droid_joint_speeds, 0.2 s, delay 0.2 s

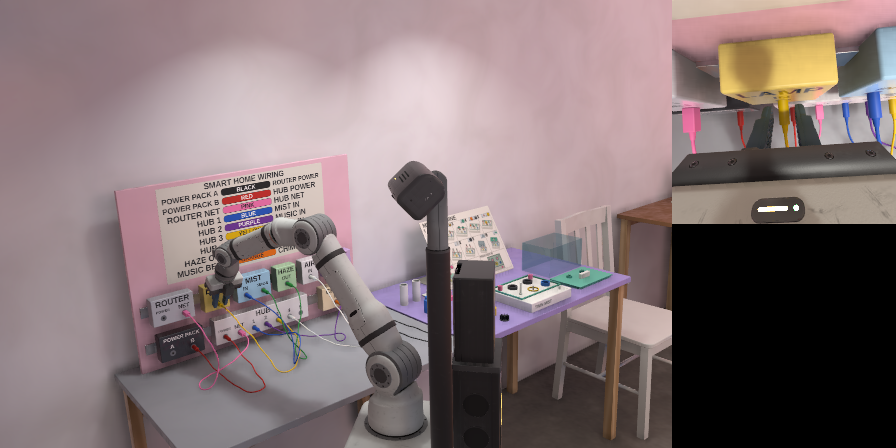R joints 24 32 81 -12 39 23, 694 -317 953, 39 -32 -86, -63 -77 0, 25. Torso joints 361. Base. Camera -231 1455 1691, 27 -93 -25, -96 -26 -6

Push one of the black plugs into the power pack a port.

[0.05, -0.30, 0.24, 0.05, 0.05, -0.09, 0.83, 0.000, 0.000, 0.000, 0.00]
